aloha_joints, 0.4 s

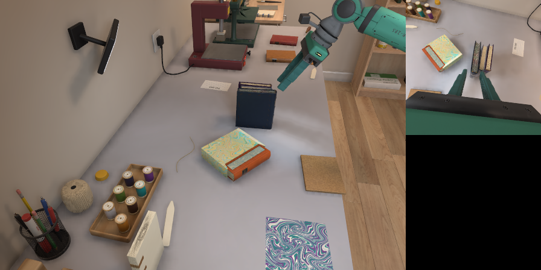R joints 50 76 -70 76 -95 77 -27, 823 -90 189, 35 39 -85, 75 -66 0, 40. Camera 215 560 658, 68 -38 -62, -52 -86 -4
[0.865, 1.329, -1.216, 1.330, -1.655, 1.347, -0.469, 0.31]

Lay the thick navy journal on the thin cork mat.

[0.831, 1.305, -1.235, 1.281, -1.675, 1.309, -0.494, 0.31]
